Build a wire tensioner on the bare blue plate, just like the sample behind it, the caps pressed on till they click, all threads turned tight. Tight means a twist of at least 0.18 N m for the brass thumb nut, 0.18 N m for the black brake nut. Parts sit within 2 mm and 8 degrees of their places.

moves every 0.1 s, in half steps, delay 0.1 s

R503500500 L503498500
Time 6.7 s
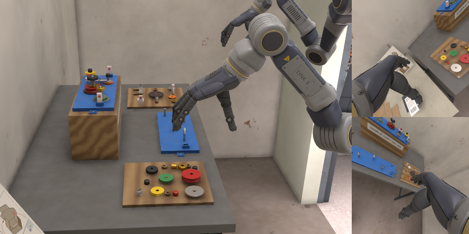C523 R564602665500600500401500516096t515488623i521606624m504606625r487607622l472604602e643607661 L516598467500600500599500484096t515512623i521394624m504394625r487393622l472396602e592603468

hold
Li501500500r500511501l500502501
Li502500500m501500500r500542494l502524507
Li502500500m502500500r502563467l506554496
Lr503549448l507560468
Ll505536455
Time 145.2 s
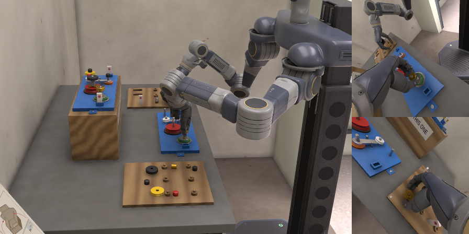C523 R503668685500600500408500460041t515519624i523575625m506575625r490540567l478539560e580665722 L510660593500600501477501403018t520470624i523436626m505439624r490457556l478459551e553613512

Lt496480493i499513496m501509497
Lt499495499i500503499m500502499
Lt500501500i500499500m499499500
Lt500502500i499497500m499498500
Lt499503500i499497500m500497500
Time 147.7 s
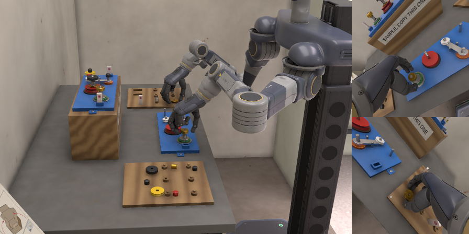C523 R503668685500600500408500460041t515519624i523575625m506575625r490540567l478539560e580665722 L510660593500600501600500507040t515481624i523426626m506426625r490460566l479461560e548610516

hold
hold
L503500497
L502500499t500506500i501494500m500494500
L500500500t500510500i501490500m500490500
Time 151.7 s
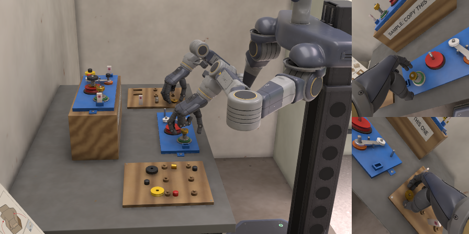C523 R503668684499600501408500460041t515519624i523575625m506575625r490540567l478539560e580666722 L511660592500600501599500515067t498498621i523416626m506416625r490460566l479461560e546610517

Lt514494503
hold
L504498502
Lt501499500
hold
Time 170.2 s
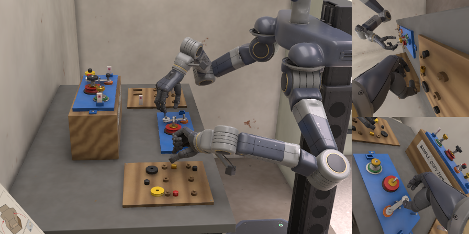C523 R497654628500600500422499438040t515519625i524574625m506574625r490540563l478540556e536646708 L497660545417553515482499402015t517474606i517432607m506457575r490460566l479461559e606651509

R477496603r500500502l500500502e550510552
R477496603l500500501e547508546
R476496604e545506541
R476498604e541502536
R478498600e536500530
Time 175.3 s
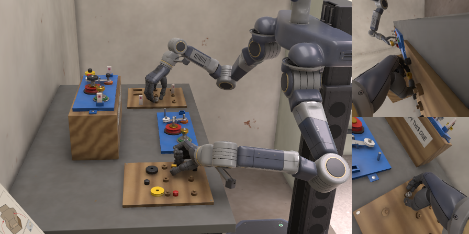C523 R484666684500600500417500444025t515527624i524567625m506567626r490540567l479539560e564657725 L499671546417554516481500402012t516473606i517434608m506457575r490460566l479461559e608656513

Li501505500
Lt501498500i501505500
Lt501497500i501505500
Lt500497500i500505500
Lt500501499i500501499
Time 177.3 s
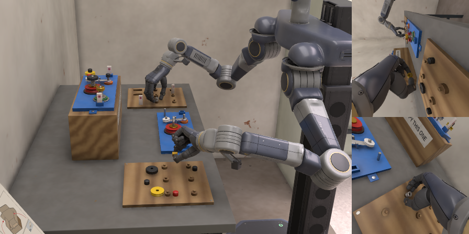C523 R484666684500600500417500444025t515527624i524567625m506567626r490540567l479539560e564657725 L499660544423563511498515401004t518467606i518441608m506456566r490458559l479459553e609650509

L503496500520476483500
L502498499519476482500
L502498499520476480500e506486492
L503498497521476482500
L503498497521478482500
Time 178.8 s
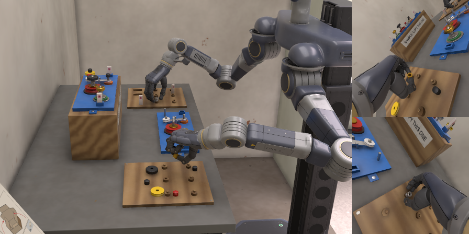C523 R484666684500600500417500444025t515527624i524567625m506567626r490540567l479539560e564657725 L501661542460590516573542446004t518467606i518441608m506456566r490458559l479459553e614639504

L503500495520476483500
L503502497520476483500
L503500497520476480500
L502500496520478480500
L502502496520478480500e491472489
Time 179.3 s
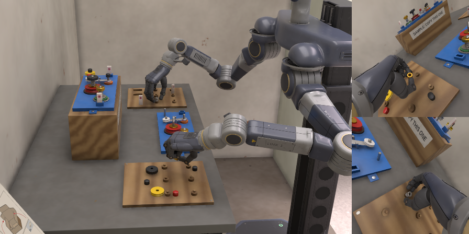C523 R484666684500600500417500444025t515527624i524567625m506567626r490540567l479539560e564657725 L501661541472592526590535473004t518467606i518441608m506456566r490458559l479459553e614633501

L502502496520476480500
L502502496519476482500
L503502497519476482500
L503502497520476480500
L502502496521476482500t499499499m500500501l500500501
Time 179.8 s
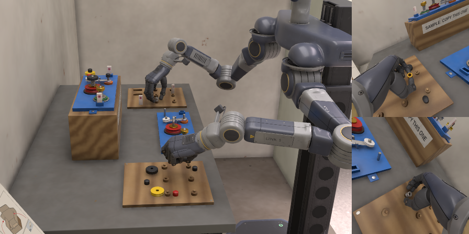C523 R484666684500600500417500444025t515527624i524567625m506567626r490540567l479539560e564657725 L502662540481591537597522497004t518467606i518441608m506456566r490458559l479459553e612627499

L502502496520478483500
L502502496517478483500e490484495
L503508495514484486500
L508518494509490492500
L506526495
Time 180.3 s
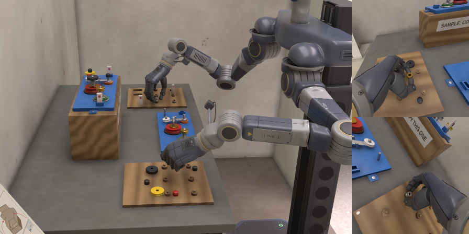C523 R484666684500600500417500444025t515527624i524567625m506567626r490540567l479539560e564657725 L502663540487585550598502522004t517467606i518440608m506456567r490458559l478459554e611624498

L503526497e497508503
L503518500500500500500
hold
L503500500
hold
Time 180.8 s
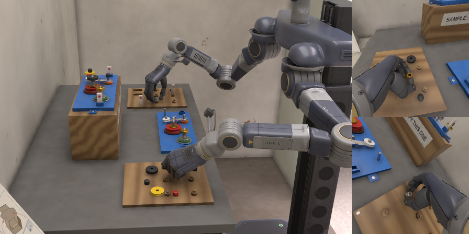C523 R484666683500600500417500444025t515527624i524567625m506567626r490540567l479539560e564657725 L503669539487584552597500524004t517467606i518440608m506456567r490458559l478459554e612626499

hold
L500506500
L498512501
L498514501
L502512499499500498500
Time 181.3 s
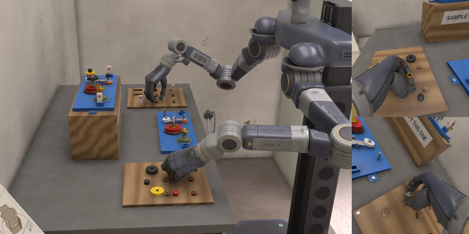C523 R484666684500600500417500444025t515527624i524567625m506567626r490540567l479539560e564657725 L503671539487584552597500524004t517467606i518440608m506456567r490458559l478459554e611627499

L503506500
hold
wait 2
Li501503499
Li500501500
Lt500501500i500499500
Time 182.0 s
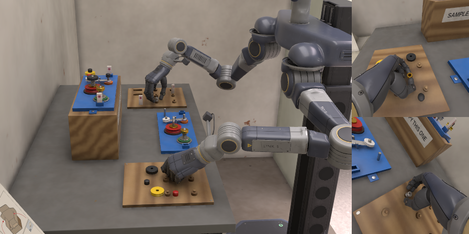C523 R484666684500600500417500444025t515527624i524567625m506567626r490540567l479539560e564657725 L503672539488585551597500524004t517467606i518440608m506456567r490458559l478459554e611628499

Lt500503501i499498500
Lt500504500i500497499
Lt500505501i500496500
Lt500505500i499493500m500501503r500501503l500500502
Lm500501505r500502503
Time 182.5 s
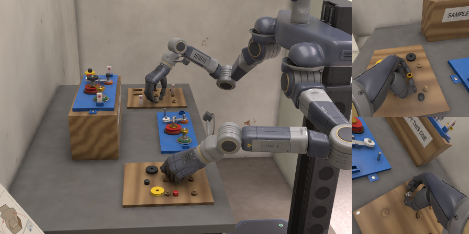C523 R484666684500600500417500444025t515527624i524567625m506567626r490540567l479539560e564657725 L503672539488585551597500524010t517471606i518437608m506456567r490458559l478459554e611628499

Lm500500505r500502504
Lm500500504r500501503l500500502
L503496500
L503486500r500500502
L501474502m500500501l501502502
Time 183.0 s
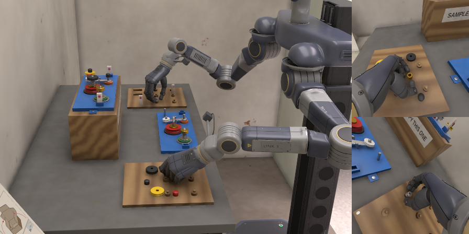C523 R484666684500600500417500444025t515527624i524567625m506567626r490540567l479539560e564657725 L503672539488585552597500524016t517475606i517431608m506457573r490460564l478459557e611627499

L500472503493506501500
L500476503484512500500l500501501
L500478503476516499500l500500501
L501480502473520499500e475458489
L501488502472522501500e472458492
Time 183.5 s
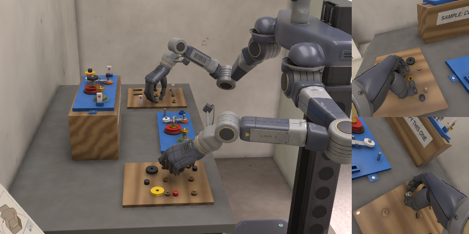C523 R484666683500600500417500444025t515527624i524567625m506567626r490540567l479539560e564657725 L503666539491590543599502516016t517475606i517431608m506457574r491460566l479461559e608622497

L501494502470524499500
L503498503470524499500
L501498502470522499500
L503500500472520501500
L503502500473520499500
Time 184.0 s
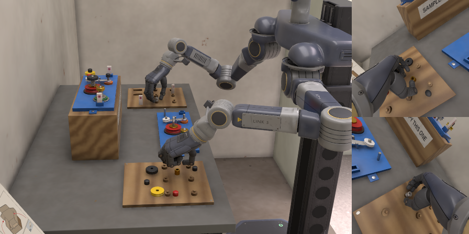C523 R484666684500600500417500444025t515527624i524567625m506567626r490540567l479539560e564657725 L503665538499599517600502493016t517475606i517431608m506457574r490460566l479461560e602612496

L503502500479516500500
L503500500487510500500
L503500500493506501500
hold
hold
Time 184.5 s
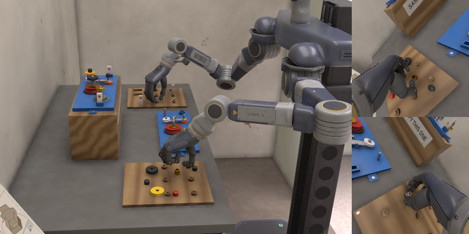C523 R484666684500600500417500444025t515527624i524567625m506567626r490540567l479539560e564657725 L503665537500600500598500480016t517475606i517431608m506457574r491460566l479461560e598608495

L501512502t500499500i500501500
L501526504500498500500t500497499i500503499m500500499l500500499e494506500
L501532504t500499500i500501500m500499500l500500499
L500530503m500500501l501500500
L501518502m500500501l500500501
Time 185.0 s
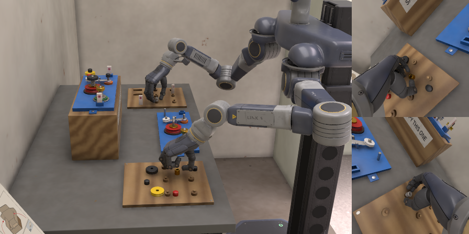C523 R484667684500600500417500444025t515527624i524567625m506567626r490540567l479539560e564657725 L503670538500600500598500481014t517473606i517433607m506456574r491460566l479461559e597610495

L503504500
hold
hold
Lt501496500i501504500
Lt501495500i501505500
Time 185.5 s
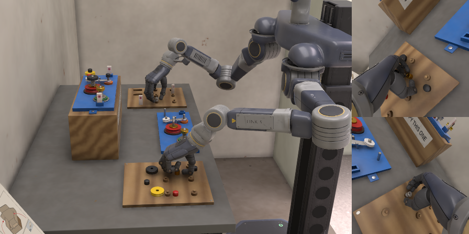C523 R484666684500600500417500444025t515527624i524567625m506567626r490540567l479539560e564657725 L503673538500600500598500481014t517474606i517432608m506457574r491460566l478461560e597612496

Lt500496500i500505500
Lt500498500i500505500
Lt500499500i501505500
Lt500498500i501505500
Lt500497500i500501500
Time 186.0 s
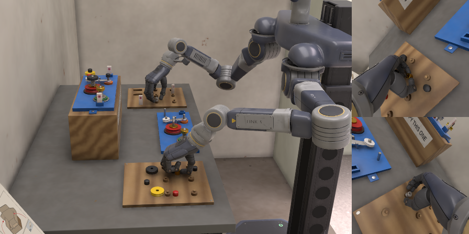C523 R484666684500600500417500444025t515527624i524567625m506567626r490540567l479539560e564657725 L503673538500600500598500481005t518469607i518440608m506457574r491460566l478461560e597612496

Lt500499499i500502499m500500499l500500499
Lt500498497i500504497m500500497r500500498l501500497
Lr500500497
Lt501496499i501505498m500500497l501499497
L501492502t500497499m500500497r500500497l501500497
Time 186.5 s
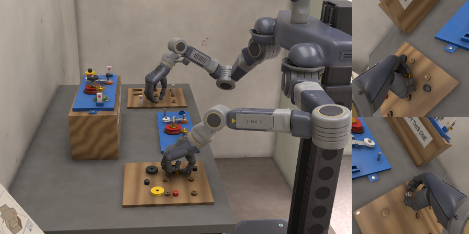C523 R484666684500600500417500444025t515527624i524567625m506567626r490540567l479539560e564657725 L503673538500600500598500481004t518468606i518441608m506457572r491460563l479461557e597612496

L501482502t500499500i501503499m500500497r500500497l500500498
L501476502m500500497r499499498l500499498
L501468502
L501448510
L499430524e487460500
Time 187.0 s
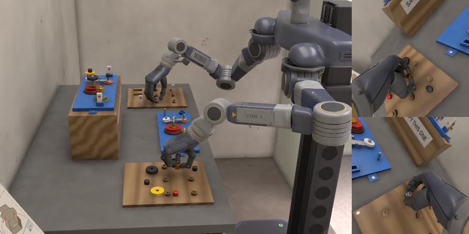C523 R484666684500600500417500444025t515527624i524567625m506567626r490540567l479539560e564657725 L503668538500600500598500481004t518468606i519441608m506456568r490460560l479460554e597609495

L497434552500502500500e469452503
L495450578500504500500e448460507
L492472596502506499500t500498499i500504498r500499500e432474510
L492490601502510499500e421486515
L493498603500510500500e416488522
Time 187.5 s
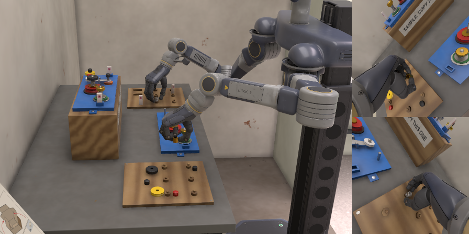C523 R484666684500600500417500444025t515527624i524567625m506567626r490540567l479539560e564657725 L501654554500600500598500478004t518467607i519441608m506456567r490459560l479459554e587599497

L493500603500508500500r500499499e411490528
L493500603500508500500e409494535
L492498601501508502500m500499499e410494545
L492498601501508502500e410494555
L493498603500506500500i501505498r500500499l500500499e411496562
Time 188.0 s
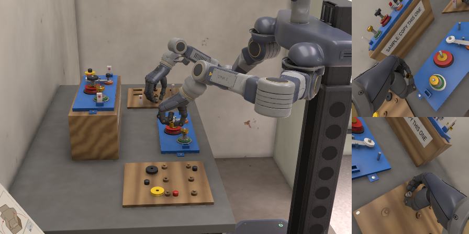C523 R484667684500600500417500444025t515527624i524567625m506567626r490540567l479539560e564657725 L498653586500600500595500469004t518467607i518441608m506456567r490458559l479459554e563596506

L493500603500506500500m500500499e415498570
L492500601500508500500t500497498e423500573
L492498601500508503500i501505497e430500578
L495498602501508502500r500499499e438500582
L493498600501508502500m500500499e445502586
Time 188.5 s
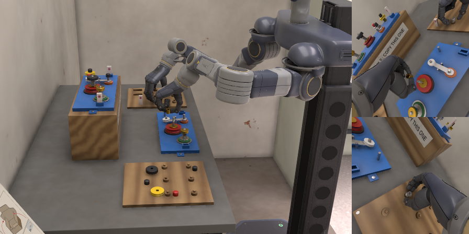C523 R484666684500600500417500444025t515527624i524567625m506567626r490540567l479539560e564657725 L496654614500600500593500463004t518467607i518441609m506456566r490458558l479459553e540595525

L492498599500508500500e452506585
L494500592500508500500e461510581
L496504579501508502500e472510569
L496512566l500499499e478514561
L497522555501502502500e483516557
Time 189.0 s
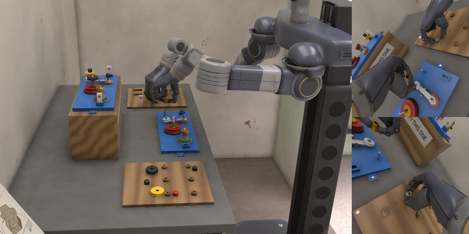C523 R484667684500600500417500444025t515527624i524567625m506567626r490540567l479539560e564657725 L494654638500600500590499457004t518467606i518441609m506456565r490458558l479459553e528596548

L499530535
L502532514t500499499i501504498m500500501r500501501l501501501
L501520502m500500502r500501502l501501502
hold
Lt499499499m500500502
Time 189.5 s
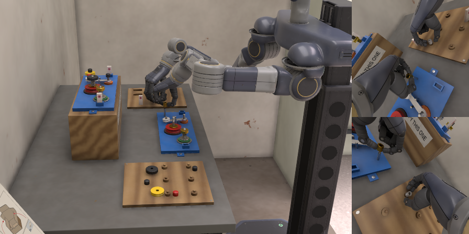C523 R484667684500600500417500444025t515527624i524567625m506567626r490540567l479539560e564657725 L493661646500600500590500456004t518467606i519441609m506456566r490458559l479460554e526601556

hold
hold
hold
hold
L502496496
hold
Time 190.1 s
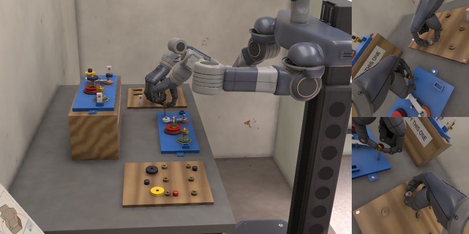C523 R484667684500600500417500444025t515527624i524567625m506567626r490540567l479539560e564657725 L493661646500600500590500456004t518467606i519441609m506456568r490458560l479460554e526601556

hold
hold
L501504502
L503508503500500497500
L501508502
L502506499
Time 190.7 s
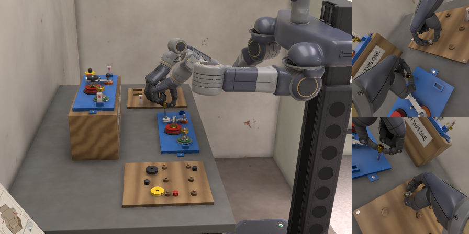C523 R484667684500600500417500444025t515527624i524567625m506567626r490540567l479539560e564657725 L493662647501600500590499456004t518467606i519441609m506456568r490458560l479460554e525601556

L503508497
L503514497
L502532499e498514507
L504546499t500499499e498520501
L503536497i500505497e498522504
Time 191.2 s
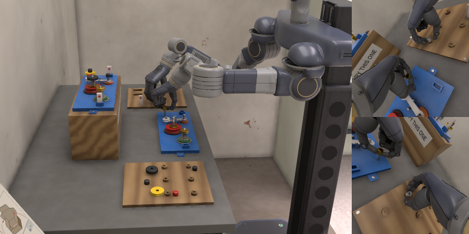C523 R484667684500600500417500444025t515527624i524567625m506567626r490540567l479539560e564657725 L493667647501600500590499456004t518467606i519441608m506456568r490458560l479460554e525604557

L503520497t501498499m500500499r500500499e500512500
Re498498504 L504510499t501497499m500500499l500500499
Li501506497m500500499r499499498l500499498
Lt499497499m500500498
Lr500499498l500499498
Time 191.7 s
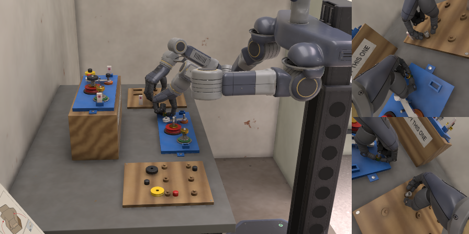C523 R484666684500600500417500444025t515527624i524567625m506567626r490540567l479539560e564656726 L492672647501600500590499456004t519468607i518441608m506455565r490458558l479459553e525606557

Rt500503500i500496500m500495500 Li501505498m500500499l500500499
Rt500504500i500495500 L504498499t500499499i500502499m500500501r500500501l500500501
R504496499t500504500i500495500m500494500 L504496499t500501500i500499500
Rt500504500i500495500m500494500 Lt501503501i500498500
Ri500495500m500494500 L503494500t500504500i500497500
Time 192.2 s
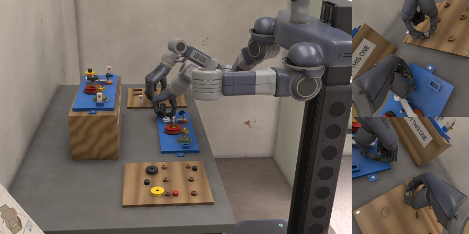C523 R484666684500600500417500444017t515530624i524562625m506562626r490540567l479539560e564656726 L493672647501600500590499456005t519468606i518440608m506455565r490458558l478459553e525606557

Rt499503500i500495500m500494499 L503486500t500505501i500496500
Rt499504500i500495500m500494499 L503472500t498510500i498488499m500500502r500502503l501502503
Rt500499500i500494500m500499500 L502448493t497513501i498484499m500500503r500502504l500501503
R502498499t500504499i499498499m500498499r500500499 L502430480t497509500m500501507r500500502l500500503
R502492499t501509497i499497498m500496497r500500497l500500498 L500428450t498505500m500501507r500500502l500500503e515462453
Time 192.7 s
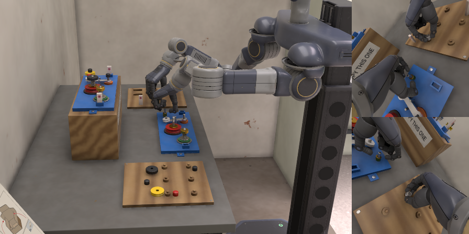C523 R484666684500600500417500444009t515532625i524556626m506556626r490540567l479539560e564656726 L493666646501600500590499456024t517480607i517428608m506455567r490459561l478460555e525603556

R502486499t501511497m500495497l500500497 L499438428500498500500r500500502l500500502e524460432
R502480496t501509497m500496498r500500497 L499462422500486500500
R504476492i499496499r500500497l501500497 L500486426500476500500r500500502l501500501
R506470482r500500497 L498496415500474500500r500500502
R508468469i499495498r500500497l501501498 L498498399500478500500e539492428
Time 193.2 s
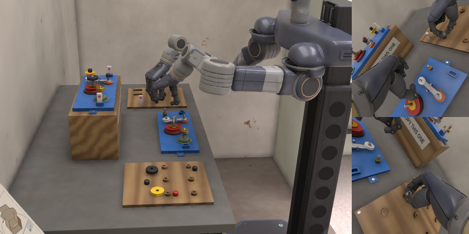C523 R484663683500600500417500444008t516534624i524557626m506556625r490540562l479539556e562654727 L492653629501600500594500465031t515485607i516421607m506456574r490459564l478460558e531595542

R514470451t500508498r500500497l500500498 L499500388500480500500r500501501l500501501e549488422
R516474439 L499500388500480500500e553494426
R517482433500498500500t500509498r500501497l500500498 L499500391499480498500r500500501e554500433
R517486433500496500500 L499498391499480498500e559500437
R517486433500496500500l500501499 L499500391498480501500e563500441
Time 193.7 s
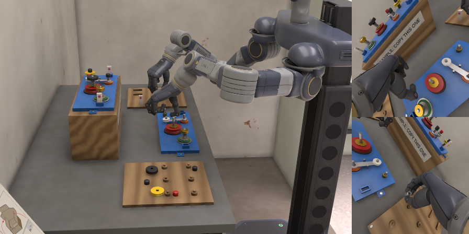C523 R487656670500600500418500443008t516534624i524557625m506556625r491540558l479539553e555651725 L491653600501600501599500484031t515485607i516421607m506456574r490460566l478461559e544594521

R518486432r499501499l500501499 L499500391498480501500e565498447
R518486432500498500500 L499500391500480500500e566506451
R517486433500498500500 L499498391500480500500e565534453
R518486432500496500500t500510497i498495498m500495498r500502499l500501499 L499498391500480500500e564538458
R517486433 L499500391499480498500e561516469
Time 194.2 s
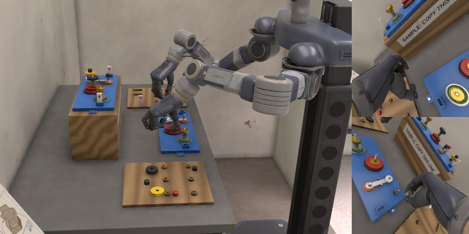C523 R492652651500600500419500441007t516534624i524557625m506556625r490541557l478541551e545648719 L490653569500600501600500504031t515485607i516421607m506456574r490460566l478461559e563597505

R517486433 L497500392497480500500e556508476
R518488435498498501500t501510497i499494498 L497498392498478501500e554504480
R518488435t501511497 L497498392500478500500e551504483
R518488435499496498500 L500498395500480500500e541506489
R515488437 L499498409498476501500e530500493
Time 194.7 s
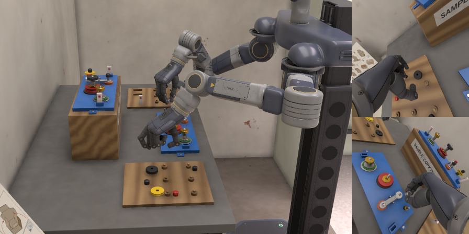C523 R496649632500600500420500440007t516534624i524557625m507555625r490543556l478542551e534643709 L489653539500600500597499524031t515485607i516421607m506456574r490460566l478461559e580600498

R515490443500496500500 L500500426498474501500
R515492450t500511496i498493498m499494497 L500506435498482501500
R512496456 L499514440500492500500
R512506461498500501500 L500530448
R510514468 L502544459e510522497
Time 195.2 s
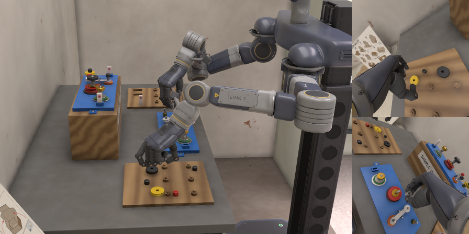C523 R499646618501600500422501437007t516534624i524557626m506555625r490543556l478542551e527639698 L489654519500600500592500540031t515485607i516421607m506456574r490460566l478461559e587602497

R507518484 L502548477
R505518496 L502540493
R503512503 L501524502
hold
hold
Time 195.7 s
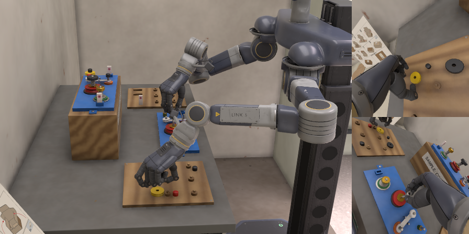C523 R501651612500600500422500437007t515534624i523557626m506555625r490543556l478542551e527640695 L489666511500600501592499540031t515485607i516421607m506456574r490460566l478461559e588608496

hold
hold
hold
R501500504 L502496506
hold
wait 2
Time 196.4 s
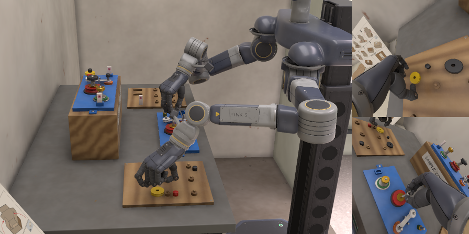C523 R501651612500600500422500437007t515534624i523557626m506555625r490543556l478542551e527641696 L489666511500600500592500540031t515485607i516421607m506456574r490460566l478461559e588608496

R501504502i499493497m500495498 L501508502
R503508503 L501516502497498500500
R503512503 L501522504
R501518502 L501526504
R501534502e509516511 L501524502e497510500
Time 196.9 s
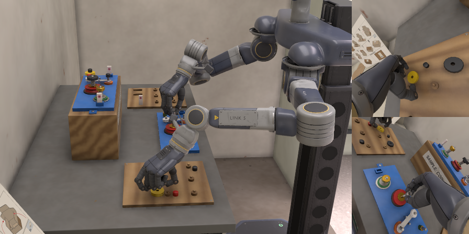C523 R501653612500600500422500437007t515534624i524557625m506555625r490543556l478542551e528642696 L489670512500600499591500541031t515485607i516421607m506456574r490460566l478461559e588610496

R503546503 L503518500e496508501
R503538503500500500500 L503508500e496504501
R501520502 Lt501500500
L501504502
hold
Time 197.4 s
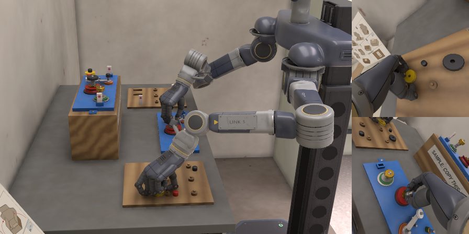C523 R501662612500600500422500437007t515534624i524557625m506555625r490543556l478542551e531646698 L489673511500600499591500541031t515484607i516421607m506456574r490460566l478461559e587611496

hold
Rt500506499i499497499m500498499 Lt501496499i500505500
R501496502t500501500i500499500m500499500
Rt500499500i500501500m500502500 Lt501495499i500505500
Rt500498500i500503500m500503500 L504502502t501496500i501505501
R501494502t500497500i500504500m500504500
